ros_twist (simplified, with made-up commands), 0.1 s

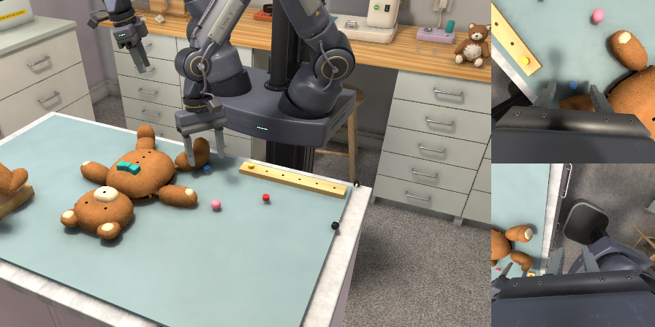R 302 -255 184, -13 22 -97, -87 -50 0, 33. L 437 49 58, 11 18 -98, 85 -53 0, 65. Base. Camera 1127 583 625, -71 -43 -56, -52 85 0

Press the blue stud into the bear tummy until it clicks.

right_twist: {linear: {x: 0.000, y: 0.000, z: 0.000}, angular: {x: 0.00, y: 0.00, z: 0.00}}
right_gripper: {position: 0.033}
left_twist: {linear: {x: 0.010, y: -0.001, z: -0.064}, angular: {x: 0.00, y: 0.00, z: 0.00}}
left_gripper: {position: 0.030}
cmd_vel: {linear: {x: 0.000, y: 0.000}, angular: {z: 0.00}}
